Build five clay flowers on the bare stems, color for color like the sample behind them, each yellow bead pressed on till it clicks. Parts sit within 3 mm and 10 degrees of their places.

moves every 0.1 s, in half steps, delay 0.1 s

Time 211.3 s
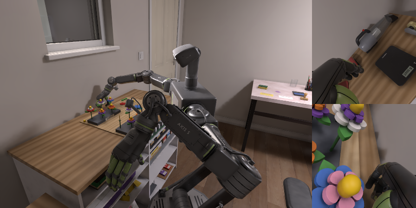C523 R397648585501600501419501441020t517522606i517572608m507543574r490540566l479539560e488587594 L478596357500600500571500571096t515512623i521394624m504394625r487393622l472396602e554587343

R503514500
R501520501500502500500
R500522500
R500520500
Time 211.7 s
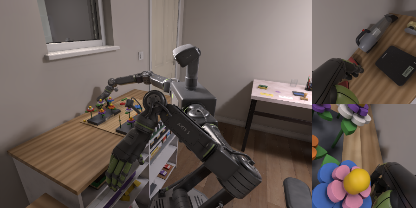C523 R397652585501600501419501442020t517522606i517572608m507543574r490540566l479539560e488589594 L478596357500600500571500571096t515512623i521394624m504394625r487393622l472396602e554587343

R501512501
R503506500
R503502500
hold
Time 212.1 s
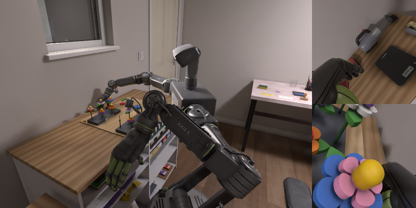C523 R397655585501600501419501441020t517522606i517572607m507543574r490540566l479539560e487590594 L478596357500600500571500571096t515512623i521394624m504394625r487393622l472396602e554587343

hold
R501500501
R501502501t501505500i501495500
hold
R503502500500498500500
Ri500496501
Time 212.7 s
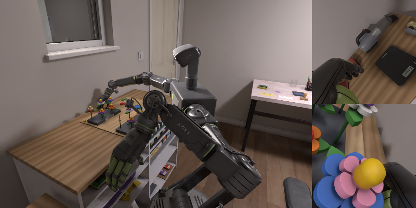C523 R397655585500600500419501441014t517526606i518567607m507543574r490540566l479539560e487590594 L478596357500600500571500571096t515512623i521394624m504394625r487393622l472396602e554587343

Ri500496501
Rt500498500i500499500
Rt499501499i500499499m500500498r500501498l500501499
Rt500504498i501497498m500500497r500500497l500500497
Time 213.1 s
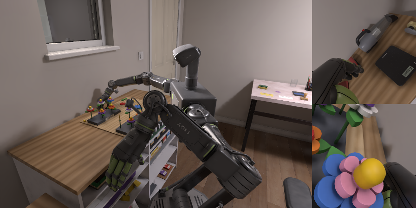C523 R397655585500600500419500441014t517526606i517566607m507543574r490540566l479539560e487590594 L478596357500600500571500571096t515512623i521394624m504394625r487393622l472396602e554587343

Rt500505498i501496498m500500497r500500497
Rt501506499i501494499m500500497r500500497l501500497
Rm500500497r500500497
Rm500500497r500500497l501501498
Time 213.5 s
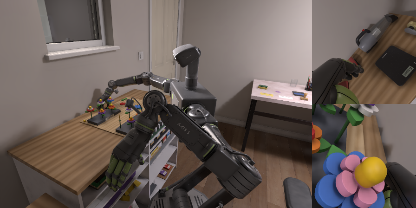C523 R397655585500600500419501441011t517528606i518565607m507543570r490540562l479539556e487591594 L478596357500600500571500571096t515512623i521394624m504394625r487393622l472396602e554587343

Ri501494498m500500497r500500497l500500498
R501500501m500500497l500500498
R501490501m500500497r500501497l500500498e501490499
R500476500e503486500
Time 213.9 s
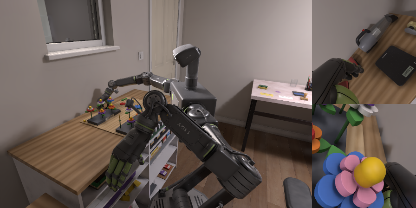C523 R397655585501600500419501441011t518528606i518565607m507543566r491540559l479539554e487591594 L478596357500600500571500571096t515512623i521394624m504394625r487393622l472396602e554587343

R500454500m500501498l500501498e509478503
R503438500t500502499i500497500r499501499l500501499e510474504
R501414499m500501500r499502500l500501500e506468503
R503400497i500497499m500500501r499501501e506460500
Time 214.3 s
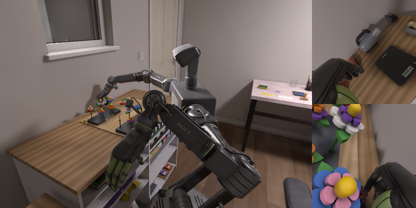C523 R397642585500600501419501441012t518528607i517565608m507544564r490542557l479541552e489585594 L478596357500600500571500571096t515512623i521394624m504394625r487393622l472396602e554587343

R508396494500498500500m500500502l500500501
R521406489500494500500r500500501l500500501
R546422477500486500500
R571438465500478500500
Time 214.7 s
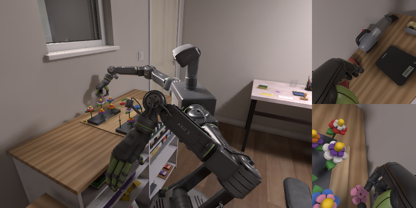C523 R400624583500600501421500438012t518528606i517565608m507544566r490542558l478541553e491579595 L478596357500600500571500571096t515512623i521394624m504394625r487393622l472396602e554587343

R588456456500472500500i501496498m500500501r500500501l501500501
R596470450499470499500i501495498l501500500
R600484449499470499500t500503499m500500499r500500499
R600490449499470499500t500504498m500500497r500501498l500501498
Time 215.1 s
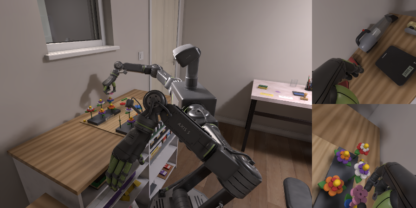C523 R421616573500600501437501422012t518528607i518565608m507544566r490542559l479541553e507580604 L478596357500600500571500571096t515512623i521394624m504394625r487393622l472396602e554587343

R600498449499468499500i501494497r500501498
R599502447499468499500t500505498i501493497r500501498
R599508447499468499500m500501499l500500499
R600512449499468499500
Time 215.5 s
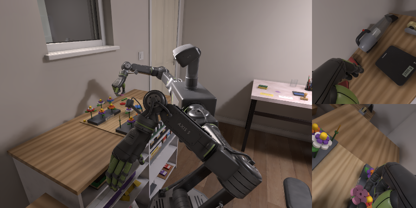C523 R440616563500600501454501411011t518528606i518564607m507544564r490543557l478542552e516584608 L478596357500600500571500571096t515512623i521394624m504394625r487393622l472396602e554587343

R596518450499468499500
R592522452500470497500
R578526458500476497500
R560526468499482499500
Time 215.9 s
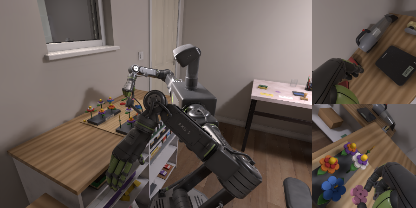C523 R460620553500600501474501403012t518528606i518564607m507545563r490543556l478542551e525590610 L478596357500600500571500571096t515512623i521394624m504394625r487393622l472396602e554587343

R536524482499488499500
R517520491499494499500t500503499i501496499
R506512497499498499500t499501499i500497499m500499501l501500501
Rm500499502r500499501
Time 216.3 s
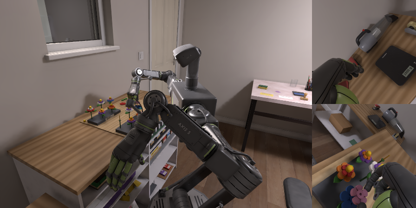C523 R467625549500600501482501402012t518528607i518565608m507545563r490543556l478542551e530593610 L478596357500600500571500571096t515512623i521394624m504394625r487393622l472396602e554587343

Rm500499502r500499502l501499502
Rt500501499m500500502r500499502
hold
hold
R497500500
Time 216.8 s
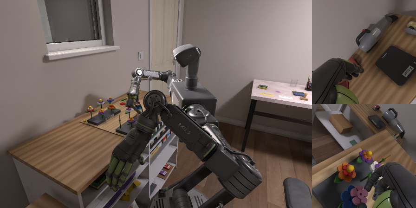C523 R467625549500600500482500402012t517528606i517565608m507544566r490542559l479541553e530593610 L478596357500600500571500571096t515512623i521394624m504394625r487393622l472396602e554587343

hold
R497500500
R499500501
hold
